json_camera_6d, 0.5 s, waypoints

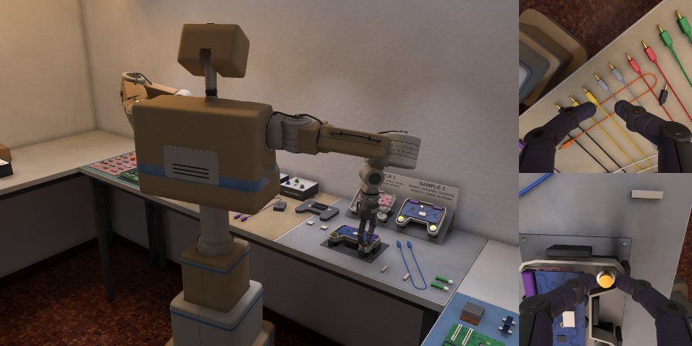R 357 227 1494, 1 94 35, -62 28 -73, 19, tips 0 -18 146, 0 18 147. L -306 -7 1889, 0 94 35, -28 -34 90, 18, tips 0 18 146, 0 -17 146. Base. Camera 793, 0 -94 -35
{"right": {"position": [0.357, 0.227, 1.494], "rotation": [0.781, 0.212, -0.588, -0.625, 0.275, -0.731], "gripper": 0.019, "thumb": [0.000, -0.018, 0.146], "index": [0.000, 0.018, 0.147]}, "left": {"position": [-0.306, -0.007, 1.889], "rotation": [-0.960, 0.102, -0.260, -0.279, -0.336, 0.899], "gripper": 0.018, "thumb": [0.000, 0.018, 0.146], "index": [0.000, -0.017, 0.146]}, "base": [0.000, 0.000, 0.000]}

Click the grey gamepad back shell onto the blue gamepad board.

{"right": {"position": [0.348, 0.198, 1.511], "rotation": [0.781, 0.212, -0.588, -0.625, 0.275, -0.731], "gripper": 0.061, "thumb": [0.000, -0.039, 0.146], "index": [0.000, 0.039, 0.147]}, "left": {"position": [-0.306, -0.007, 1.888], "rotation": [-0.960, 0.102, -0.260, -0.279, -0.337, 0.899], "gripper": 0.018, "thumb": [0.000, 0.017, 0.146], "index": [0.000, -0.017, 0.146]}, "base": [0.000, 0.000, 0.000]}
